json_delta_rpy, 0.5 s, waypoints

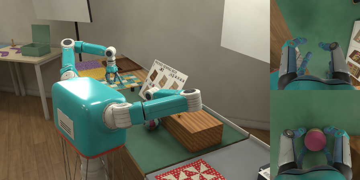R 357 -113 23, 4 14 -99, 52 -85 -10, 65, tips 0 -40 123, 39 0 123, 0 39 123, -39 0 123. L 388 329 163, 1 0 -100, 94 35 1, 29, tips 0 21 123, 37 0 123, 0 -21 123, -75 0 122. Base. Camera -507 -1099 825, 56 73 -40, 79 -62 -3

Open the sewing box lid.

{"right": {"position": {"x": 16.8, "y": -19.8, "z": 99.3}, "rotation": {"roll": -9.7, "pitch": -18.7, "yaw": -0.4}, "thumb": {"thumb_x": 0.0, "thumb_y": 0.1, "thumb_z": 0.1}, "index": {"index_x": 0.4, "index_y": 0.0, "index_z": 0.0}, "middle": {"middle_x": 0.0, "middle_y": 0.3, "middle_z": 0.0}, "ring": {"ring_x": 0.3, "ring_y": 0.0, "ring_z": 0.0}}, "left": {"position": {"x": -0.1, "y": 0.0, "z": 0.0}, "grip": 0.24, "thumb": {"thumb_x": 0.0, "thumb_y": 0.2, "thumb_z": 0.1}, "index": {"index_x": 0.5, "index_y": 0.0, "index_z": 0.2}, "middle": {"middle_x": 0.0, "middle_y": -0.3, "middle_z": 0.1}, "ring": {"ring_x": 0.0, "ring_y": 0.0, "ring_z": 0.1}}}
